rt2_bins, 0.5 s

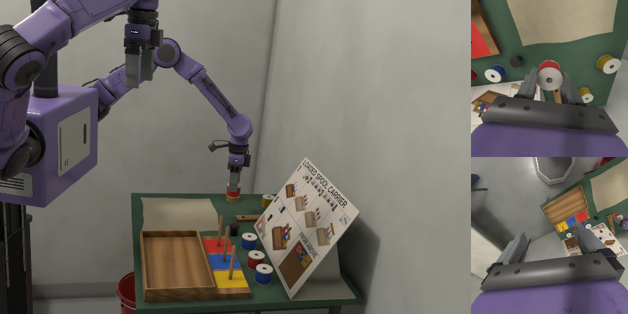R 339 -117 1355, 0 0 -100, 0 100 0, 94. L 542 350 936, 0 0 -100, 0 100 0, 45. Base. Camera 676 -1196 1569, -9 94 -32, 99 13 10

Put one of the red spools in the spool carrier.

0 128 128 128 128 128 128 0 126 43 164 128 128 128 160 128 128 128
